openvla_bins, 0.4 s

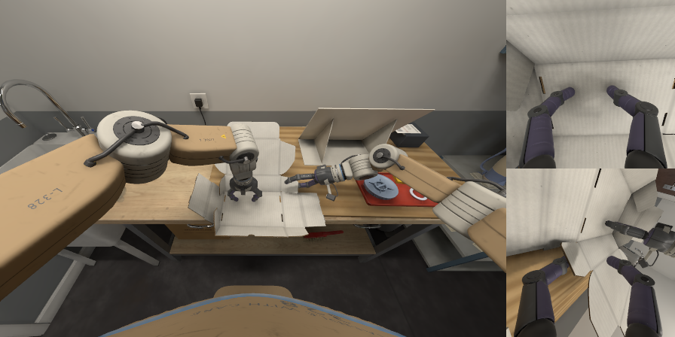R 147 59 642, -84 26 47, -54 -32 -78, 51, tips 0 -35 146, 0 33 146. L -31 116 647, 0 58 81, 100 2 -1, 50, tips 0 33 146, 0 -33 147. Base. Head 0 48. Camera 594, 0 -67 -75

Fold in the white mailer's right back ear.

93 131 105 128 128 128 101 128 128 128 128 128 128 128 128 128 128 128 128 103 128 128 128 128 128 128 128 128 128 128 128
